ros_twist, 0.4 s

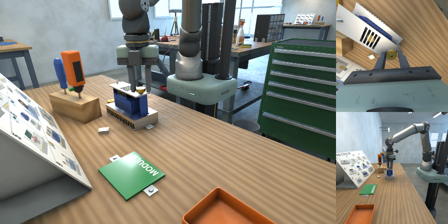R 531 249 124, 0 0 -100, -65 76 0, 35. Base. Camera 874 744 321, -61 -67 -42, -73 68 -2

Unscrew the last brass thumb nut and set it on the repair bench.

twist: {linear: {x: 0.000, y: 0.000, z: 0.000}, angular: {x: 0.00, y: 0.00, z: -0.91}}
gripper: {position: 0.035}
cmd_vel: {linear: {x: 0.000, y: 0.000}, angular: {z: 0.000}}
